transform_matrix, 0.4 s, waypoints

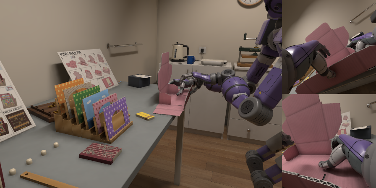R 606 -105 820, 29 77 -57, 93 -7 37, 68, tips 28 10 124, 20 95 125, 4 91 125, -13 87 122. L 516 -26 880, 69 1 -72, -72 -2 -69, 63, tips 12 -4 124, 21 -82 125, 4 -82 125, -13 -83 121. Base. Camera 401 1109 1146, 31 -91 -27, -95 -32 0
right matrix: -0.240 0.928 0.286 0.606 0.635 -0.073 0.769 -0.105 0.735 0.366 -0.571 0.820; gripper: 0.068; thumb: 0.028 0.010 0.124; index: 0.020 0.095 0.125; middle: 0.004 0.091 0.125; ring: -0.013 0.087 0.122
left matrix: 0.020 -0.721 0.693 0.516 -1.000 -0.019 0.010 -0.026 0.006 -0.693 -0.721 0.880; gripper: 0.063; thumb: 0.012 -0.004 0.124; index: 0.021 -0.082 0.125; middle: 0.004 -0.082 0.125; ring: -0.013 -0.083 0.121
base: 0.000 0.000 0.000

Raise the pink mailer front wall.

right matrix: -0.248 0.927 0.281 0.605 0.646 -0.058 0.761 -0.104 0.722 0.370 -0.585 0.810; gripper: 0.075; thumb: 0.015 0.002 0.124; index: 0.021 0.093 0.125
left matrix: 0.021 -0.719 0.695 0.547 -1.000 -0.021 0.008 -0.025 0.009 -0.695 -0.719 0.876; gripper: 0.046; thumb: 0.017 -0.021 0.124
